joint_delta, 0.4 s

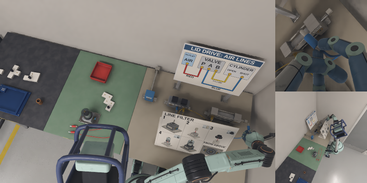R joints 63 22 81 53 59 81, 415 -471 195, 64 -3 -76, -74 -27 -61, 16, tips 0 29 103, 9 -2 142, -10 0 143. Torso joints 154. Base. Camera -4 64 1408, 37 11 -92, 28 -96 0

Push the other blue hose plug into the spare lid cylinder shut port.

R471571511497485597497i483499490m518498490 B500500500
